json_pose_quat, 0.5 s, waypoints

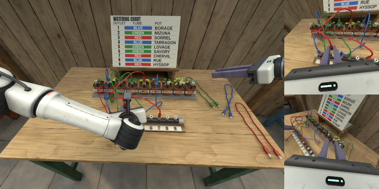R 515 -379 285, 70 45 -56, 54 -84 0, 24. L 501 21 142, 80 8 -59, 10 -100 0, 13. Base. Head -8 45. Camera 150 -11 576, 70 -10 -71, -14 -99 0
{"right": {"position": [0.515, -0.379, 0.285], "rotation": [0.133, -0.847, -0.247, -0.451], "gripper": 0.024}, "left": {"position": [0.501, 0.021, 0.142], "rotation": [0.021, -0.890, -0.045, -0.453], "gripper": 0.013}, "base": [0.000, 0.000, 0.000], "head": [-0.136, 0.792]}

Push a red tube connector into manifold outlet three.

{"right": {"position": [0.515, -0.378, 0.285], "rotation": [0.134, -0.846, -0.251, -0.450]}, "left": {"position": [0.500, 0.016, 0.102], "rotation": [0.023, -0.890, -0.049, -0.452], "gripper": 0.000}}
